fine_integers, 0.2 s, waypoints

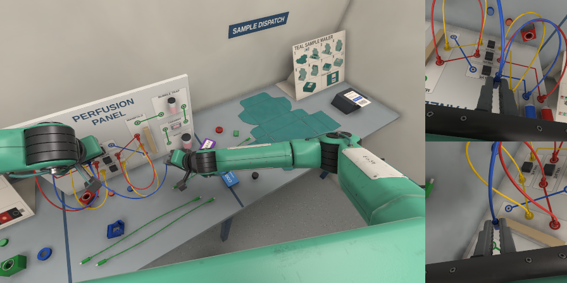R 567 88 115, 47 67 -57, 5 63 78, 10. L 492 286 294, 47 22 -85, -42 91 0, 10. Base. Camera 130 -12 759, 62 -10 -78, -17 -99 0
56744,8814,11509,3534,24387,11503,1033,49217,28622,29448,-5525,25417,1617,1033,0,0,0

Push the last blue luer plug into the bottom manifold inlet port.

57222,10732,9098,2498,24247,12267,0,47263,28818,27469,-5096,25512,1486,0,-10,-25,-5
